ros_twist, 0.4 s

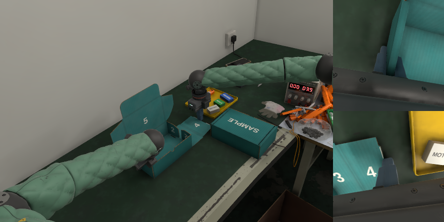R 865 -375 771, 0 -1 -100, 6 -100 1, 0. L 827 6 771, 47 4 -88, 9 -100 0, 9. Base. Camera 158 338 1557, 65 -48 -59, -65 -76 -10

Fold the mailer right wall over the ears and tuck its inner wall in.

right_twist: {linear: {x: -0.003, y: 0.045, z: 0.091}, angular: {x: 0.00, y: 0.00, z: 0.00}}
right_gripper: {position: 0.000}
left_twist: {linear: {x: 0.000, y: 0.000, z: 0.000}, angular: {x: 0.00, y: 0.00, z: 0.00}}
left_gripper: {position: 0.008}
cmd_vel: {linear: {x: 0.000, y: 0.000}, angular: {z: 0.000}}
